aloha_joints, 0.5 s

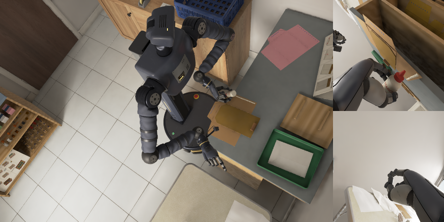R joints 23 50 -75 111 -48 -94 109, 485 -304 893, 64 -38 -67, 57 -34 74, 0, tips 33 78 94, 29 110 121, 6 40 64, -10 38 59, -22 37 55. L joints 17 37 -99 124 -56 -87 -3, 320 116 867, 83 50 -23, -42 85 33, 33, tips 16 -21 124, 23 -68 126, 6 -68 125, -10 -43 56, -22 -42 51. Torso joints 770. Base. Camera 717 -478 2454, -40 18 -90, 81 53 -25
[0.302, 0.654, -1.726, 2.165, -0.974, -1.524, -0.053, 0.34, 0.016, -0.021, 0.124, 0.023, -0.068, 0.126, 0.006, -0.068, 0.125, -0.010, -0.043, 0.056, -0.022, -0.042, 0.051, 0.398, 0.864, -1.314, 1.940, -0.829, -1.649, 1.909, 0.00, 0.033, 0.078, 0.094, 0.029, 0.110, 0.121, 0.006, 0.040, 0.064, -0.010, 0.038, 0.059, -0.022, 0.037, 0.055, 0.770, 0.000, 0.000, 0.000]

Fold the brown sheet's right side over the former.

[0.253, 0.392, -1.752, 2.090, -1.006, -1.667, -0.195, 0.19, 0.015, -0.033, 0.122, 0.023, -0.063, 0.124, 0.006, -0.064, 0.124, -0.010, -0.044, 0.056, -0.022, -0.042, 0.051, 0.397, 0.861, -1.315, 1.937, -0.830, -1.649, 1.910, 0.00, 0.033, 0.078, 0.094, 0.029, 0.110, 0.121, 0.006, 0.040, 0.064, -0.010, 0.038, 0.059, -0.021, 0.037, 0.056, 0.771, 0.000, 0.000, 0.000]
